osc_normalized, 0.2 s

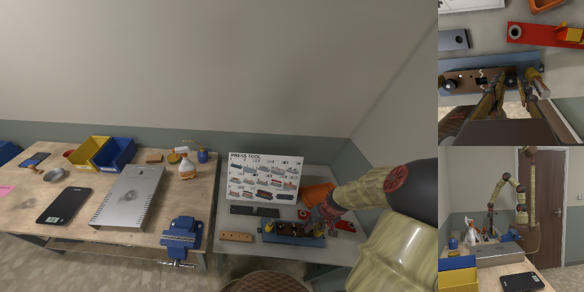R 369 -242 937, 0 0 -100, -9 -100 0, 27. Base. Camera 58 191 1753, 73 3 -68, 5 -100 0

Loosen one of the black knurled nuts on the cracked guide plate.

[0.002, 0.000, 0.000, 0.001, 0.000, 0.652, 0.76, 0.000, 0.000, 0.000]
